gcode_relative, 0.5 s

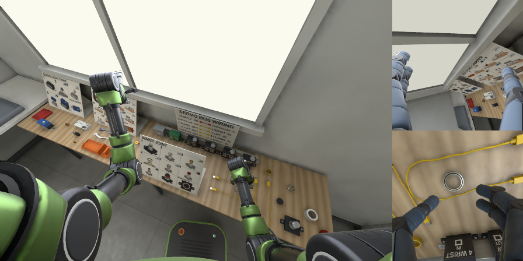R 405 -222 824, 1 1 -100, 34 94 1, 53, tips 0 -36 146, 12 34 146, -12 34 146. L 695 445 1250, 86 31 -41, -38 -14 -91, 126, tips 0 75 145, 12 -74 147, -12 -74 147. Base. Camera 107 9 1747, 59 6 -81, 11 -99 0

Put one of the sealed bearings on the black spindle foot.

T1 G91 G1 X-0.5 Y-5.8 Z-47.0 A0.0 B0.0 C0.0 S53.2
